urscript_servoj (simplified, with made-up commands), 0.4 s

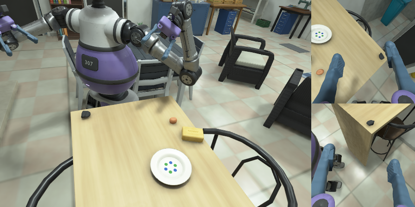R joints 66 33 -34 106 -77 89 -10, 448 -81 227, -3 78 -63, 98 -12 -18, 100. L joints 2 63 70 134 -87 104 53, 315 453 300, 85 -13 -51, 17 -84 51, 79. Torso joints 267. Camera 920 694 552, -74 -26 -61, -40 91 9
right: servoj([1.1484, 0.5727, -0.5950, 1.8578, -1.3415, 1.5535, -0.1667])
right: rq_move(0)
left: servoj([0.0330, 1.1002, 1.2130, 2.3402, -1.5100, 1.8110, 0.9187])
left: rq_move(54)
set_torso([0.267])

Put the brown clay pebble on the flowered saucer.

right: servoj([1.1465, 0.5733, -0.5953, 1.8595, -1.3423, 1.5524, -0.1671])
left: servoj([-0.2579, 0.9438, 1.2399, 2.3613, -1.7196, 1.7504, 0.7507])
left: rq_move(74)
